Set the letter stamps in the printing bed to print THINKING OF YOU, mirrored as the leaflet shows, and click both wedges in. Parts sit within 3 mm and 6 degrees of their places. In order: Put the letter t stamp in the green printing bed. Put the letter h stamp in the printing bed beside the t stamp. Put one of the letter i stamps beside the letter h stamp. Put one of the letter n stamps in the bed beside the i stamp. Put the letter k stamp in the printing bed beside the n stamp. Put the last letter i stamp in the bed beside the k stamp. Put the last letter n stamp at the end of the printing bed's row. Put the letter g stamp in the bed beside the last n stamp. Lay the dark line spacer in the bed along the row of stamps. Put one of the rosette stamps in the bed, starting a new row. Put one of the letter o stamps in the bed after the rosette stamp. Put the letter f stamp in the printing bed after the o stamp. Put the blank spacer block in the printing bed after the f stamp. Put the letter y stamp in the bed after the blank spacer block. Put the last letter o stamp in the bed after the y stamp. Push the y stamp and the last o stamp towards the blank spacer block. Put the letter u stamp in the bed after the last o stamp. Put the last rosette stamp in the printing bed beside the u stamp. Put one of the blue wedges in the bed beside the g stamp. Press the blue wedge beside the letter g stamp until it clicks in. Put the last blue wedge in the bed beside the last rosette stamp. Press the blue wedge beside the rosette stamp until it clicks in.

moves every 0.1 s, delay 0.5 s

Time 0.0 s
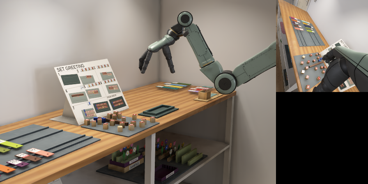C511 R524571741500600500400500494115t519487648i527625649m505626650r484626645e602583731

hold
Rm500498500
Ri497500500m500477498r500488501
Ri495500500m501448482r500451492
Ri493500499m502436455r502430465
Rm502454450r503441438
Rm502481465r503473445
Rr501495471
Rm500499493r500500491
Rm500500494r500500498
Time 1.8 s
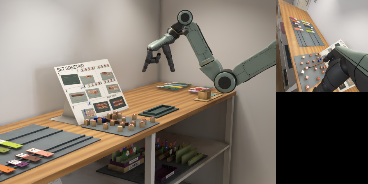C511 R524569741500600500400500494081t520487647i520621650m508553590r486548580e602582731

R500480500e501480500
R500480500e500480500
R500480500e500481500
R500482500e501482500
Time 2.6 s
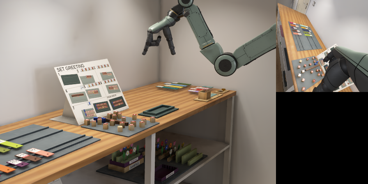C511 R524549741500600500400500494081t520487647i520621650m508553590r486548580e601563731

R500494500
hold
hold
R500499500
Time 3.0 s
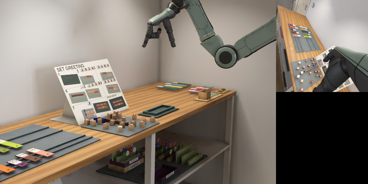C511 R524540741500600500400500494081t520487647i520621650m508553590r486548580e601554731

hold
hold
B505500499
B514500498
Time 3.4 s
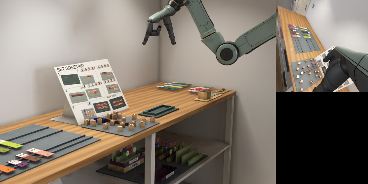C511 R524538741500600500400500494081t520487647i520621650m508553590r486548580e602550731

B525500497
B535500496
B543500495
B550500494
B555500493
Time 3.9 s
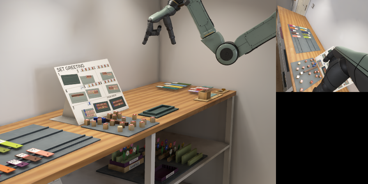C511 R524538741500600500400500494081t520487647i520621650m508553590r486548580e601550731

B556500493
B556500493
B554500493
B550500494
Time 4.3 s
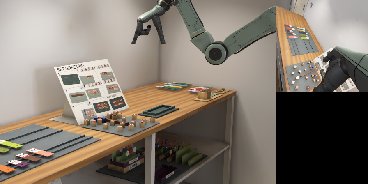C511 R509538742500600500400500495081t520487647i520621650m508553590r486548580e587550731

B544500495
B536500495
B526500496
B515500498
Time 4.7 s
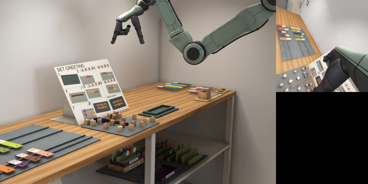C511 R485538744500600500400500497081t520487647i520621650m508553590r486548580e563550732

hold
hold
hold
hold
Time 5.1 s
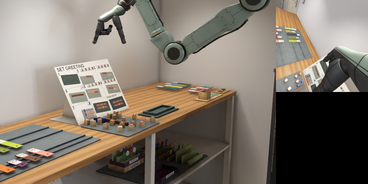C511 R465539747500600500400500498081t520487647i520621650m508553590r486548580e543550733

hold
hold
hold
hold
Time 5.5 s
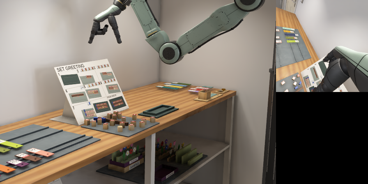C511 R463538748500600500400500499081t520487647i520621650m508553590r486548580e540550734

R505506498500503500500t500502501i500498500
R509515496500506500500t500506501i500495500
R515525493500510500500t500509501i500493500
R519531491500513500500t500511501i500495499
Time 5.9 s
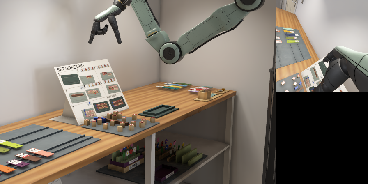C511 R462538747500600500400500499081t520487647i520621650m508553590r486548580e540550734

R522536490500514500500t500509500
R523539490500514499500t500506499i500495499
R523542490500514499500t500504498i500493499
R522544491501515500500t500507500i500491500
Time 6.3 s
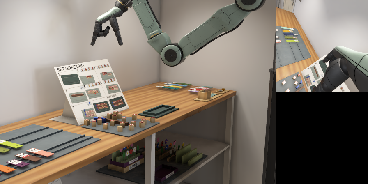C511 R465541746500600500400500503076t520489648i520615651m508553590r486548580e542554732

R522547491501515499500t500509500i500490500
R523548490500514499500t500511500i500489500
R523550490500514500500t500511500i500489500
R522552490500515500500t500511500i500489500
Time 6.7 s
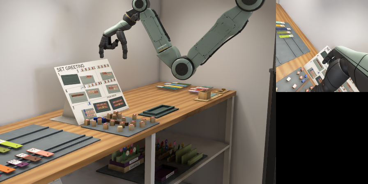C511 R474557742500600500403500524060t520501649i520608650m508553590r486548580e554568723

R521551491500514500500t500510500i500489500
R520550491500513500500t500510500i500495500
R517541493501511500500t500510500i500495500
R512530495501508500500t500499500i500498500
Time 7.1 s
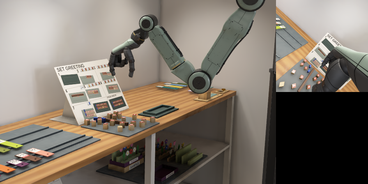C511 R484577738500600500411500546044t520511649i520596650m508553590r486548580e572581714

R506515497t500506499i501488498m500500498r500500498
R502505499t500501500i500498500m500499500r500501500
Rt500505500m500500501
Ri499500500m500500501r500500501
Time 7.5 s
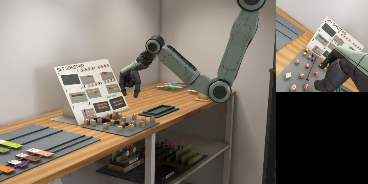C511 R493600733500600499423500564025t520524649i520583650m508553590r486548580e592588707

R500500500t500501500i500502500
R501505500t500502500i500499500
R502512500t500501500i500502500
R503522499
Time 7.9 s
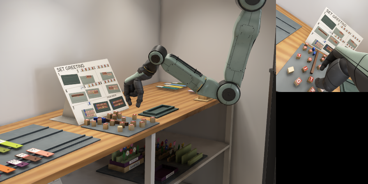C511 R496608732499600500428499569015t520530648i521576649m508552589r486548579e598590705

R503530499
R503529499
R502522499
R502512499
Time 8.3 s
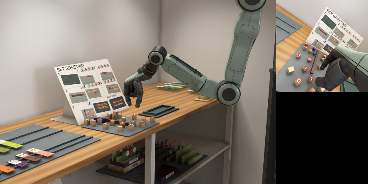C511 R496609732500600500428499569015t520532649i521579650m508552590r486548580e599590705

R501504500
R500500500
hold
R499500500
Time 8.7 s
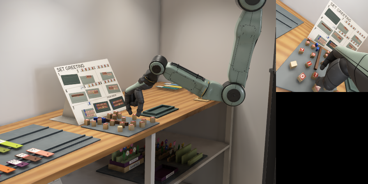C511 R498621732500600500428500569014t520532649i521579650m508552590r486548580e604591704

R497503502
R496506504
R497509503
R499511501
R500510500
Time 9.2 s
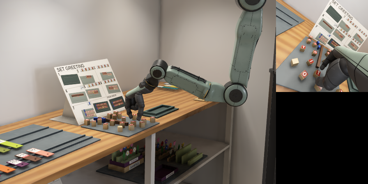C511 R498624731500600500428499569014t520532649i521579650m508552590r486548580e605591704

R500507500500500500500t500502500
R500504501t500505500i500496500
hold
Rt499505500
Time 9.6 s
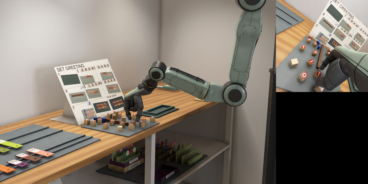C511 R497626732500600500428500569014t520532649i521579650m508552590r486548580e605591704

Rt499504500i500496500
Rt500501500i500499500
Rt501505499i501495499m500500497r500500497
Rt501505498i501495498m500499496r500500496
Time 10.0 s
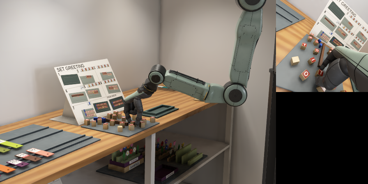C511 R497630733500600500428500569012t520534649i521579650m508552590r486548580e605591704

Rt501507498i501494498
Rm500500496r500500497
R499499500t500506499m500500496r500500497
R499494500m500500496r500500497
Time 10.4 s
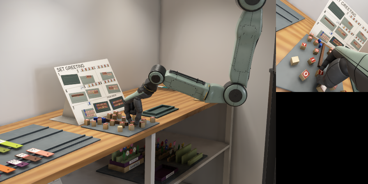C511 R497630733500600500428500569006t519538649i521575650m508552590r486548580e605591704

R500487500m500500496r500501497
R500481500
R501478502m500501497r500501497
R505483510
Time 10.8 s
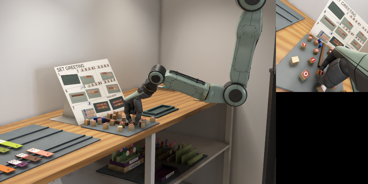C511 R497630733500600500428500569005t520539648i521574649m508552585r486548576e605591704

R509491522
R515494536500499500500
R519493546500498500500
R522493551500498500500
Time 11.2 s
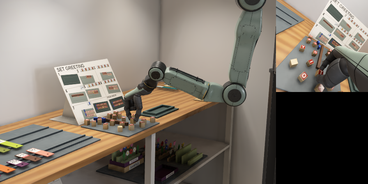C511 R497625733500600500428500569005t519539649i521574649m508552580r486549572e604591704

R523494553500498500500
R522496553500498499500
R522497554501498499500
R522498554501498500500
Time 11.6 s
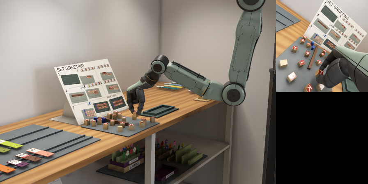C511 R501619742500600500427500569005t519539649i521574649m508553578r486550570e605591706

R523500554501498500500
R523502554501498500500
R523502554
R523504553501499500500
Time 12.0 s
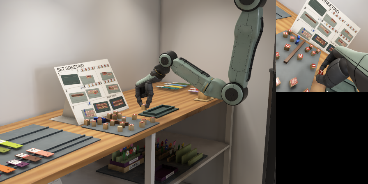C511 R511617765500600499425501566005t519539649i521574649m508553578r486550570e606591709

R522506553501498499500
R522507551501498499500
R521507548501499500500
R516506538501499500500
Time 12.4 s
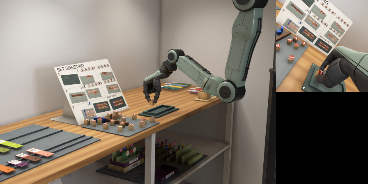C511 R522617789500600499422500563005t519539649i521574649m508553578r486550570e604590716

R511504527t502506498m500501499r500501499
R506502514
hold
hold
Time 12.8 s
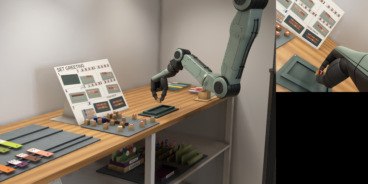C511 R533619813500600500420500561005t519539649i521574649m508553578r486550570e601587728

hold
R500501499
R500504499500499500500
R500509499
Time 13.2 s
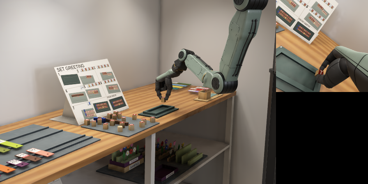C511 R538621825500600500420500560005t520539648i521574649m508554578r486551569e601585736

R500513500
R500514500
R500512500
R500507501
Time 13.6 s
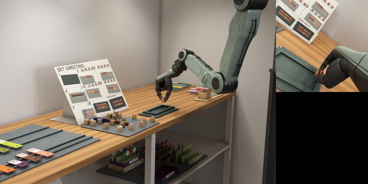C511 R538621825500600500420500560005t520539648i521574649m508554577r486551569e601585735

R500503503t500504499i500496499
Rt500501500i500499500
R500501501t500499500i500501500
hold
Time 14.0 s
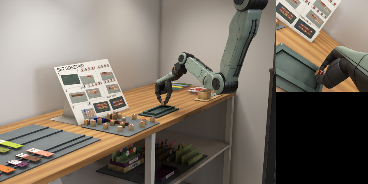C511 R538626825500600500419500559005t520539648i521574649m508554577r486551569e601585735

Rt500499500i500501500
Ri500501500
Ri500501500
hold
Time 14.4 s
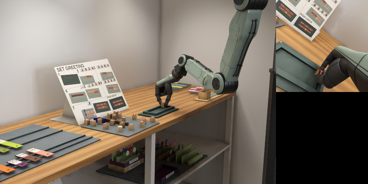C511 R538629826500600500419500559006t520539648i521575650m508554577r486551569e601585735

hold
Ri500499500
hold
Rt500498500i499500500m500500502r500499505
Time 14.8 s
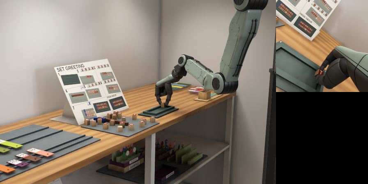C511 R538629826500600500419500559008t520537649i521576650m508554577r486551569e601585735

hold
Rt500498500i500501500m500500502r500499505
Rt500498500i500501500m500497505r500499505
Ri500501500m500498506r500499505
Rm500500504
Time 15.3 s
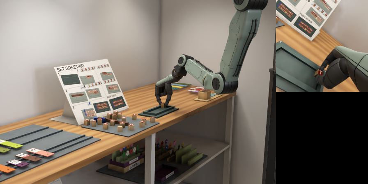C511 R538629826500600500419500559008t520537649i521576650m508554577r486551569e601585735

R500498499m500500503r500500502
R500494499m500500503
R500490500r500500501
R500487500t500499500i500501500m500500503
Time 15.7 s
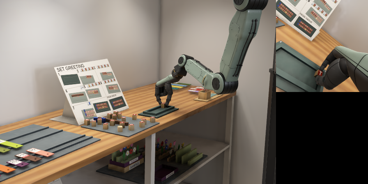C511 R538629826500600500419500559011t520535649i521577650m508553580r486549575e601585735

R495488494500499500500t500498500i500502500m499501502
R487493485500497500500m499501502
R476494473500495500500
R466494462500493500500
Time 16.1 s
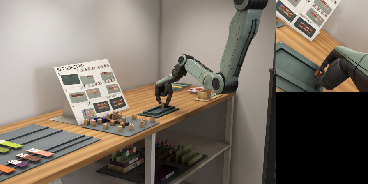C511 R538628826500600500419500559011t520534649i521578650m508551586r486549579e601585735

R460493456500491500500
R458493453500491500500
R458495452499491500500
R458496452499490501500
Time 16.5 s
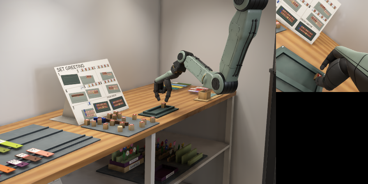C511 R535623823500600501418500558014t520533649i521580650m508552589r486549579e600585734

R457497452499490501500
R457499452499491500500
R457500452499491500500
R457500452499491501500
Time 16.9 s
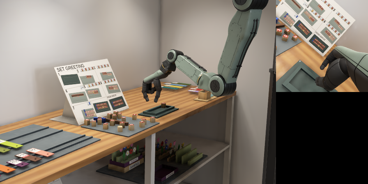C511 R518620805501600501412500547015t520532649i521580650m508552589r486549579e597586728

R457501452500491501500
R458503452500490501500
R457503452499490501500
R457504452499491501500
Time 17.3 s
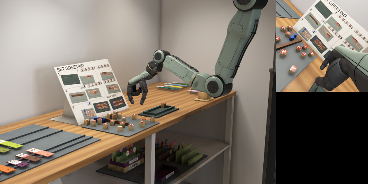C511 R499619784501600501406500534015t520532649i521580650m508552589r486549579e591586724

R458506453499491501500
R460507455499492501500
R466506462499493501500
R474504472500494501500
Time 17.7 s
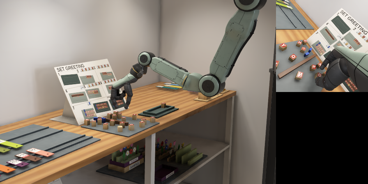C511 R479620762501600501402501520015t520532649i521580650m508552589r486549579e582584721

R485503484
R494501494
R499500500499500501500
hold
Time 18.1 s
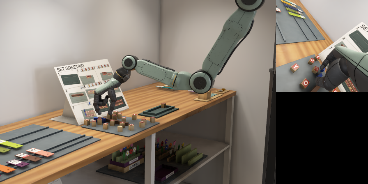C511 R460622742501600500400501507015t520532649i521580650m508552589r486549579e570579718

hold
R499502501
R496506501
R496509501
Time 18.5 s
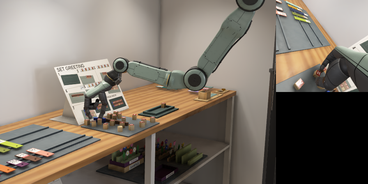C511 R452624733501600501400501501015t520532649i521580650m508552589r486549580e565577716

R498510501
R500510501
R500508500i499501500
R499505500t500504500i500497500
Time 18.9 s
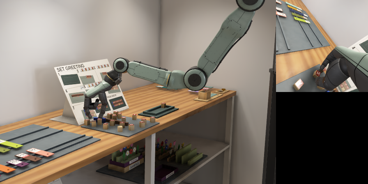C511 R452624734500600500400500501015t520532649i521580650m508552589r486549580e565577716

Rt500505500i500496500
R499500500
Rt500504500i500496500
R499496500t499503500i500496500
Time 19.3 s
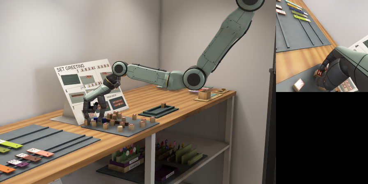C511 R451628734500600500400500501015t520532649i521580650m508552589r486549580e564576717

R500490500500499500500t499500500i500498500
R500483500t500503499i500497499m500500499r500500499
R500479500500500500500t501506498i501495498m501500496r500500496
R505481505500501500500
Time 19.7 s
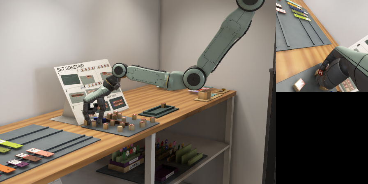C511 R451630734500600500400500501009t520537649i521577650m508552589r486549579e564576717

R514489514500503500500t501506499i501495499m500500496r500500496
R524494526500505500500m500500496r500500497
R533494535500507500500t501505499m500500496r500500497
R539494542500509499500m500500496r500501497
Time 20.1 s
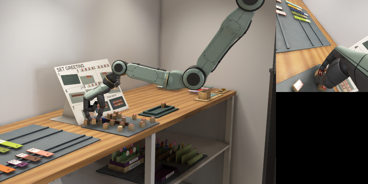C511 R451626734500600500400500500007t519538649i521575650m508552589r486549579e564576717

R542494545500509499500
R542495545500509499500m500500497r500501497
R542497545500510499500
R542498546500510499500
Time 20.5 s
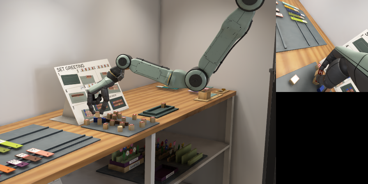C511 R456620740499600500400499505005t520539648i521574650m508553584r486549574e568578718

R543499546500509499500
R543500546500509499500
R542501546500510499500
R542502545501510499500
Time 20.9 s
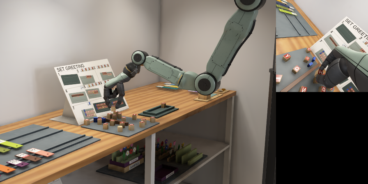C511 R475617759499600500402499518005t520539648i521574650m508553580r486550571e580583721

R542503545501509499500
R542505545500509499500
R543506546500509499500
R542507545501509499500
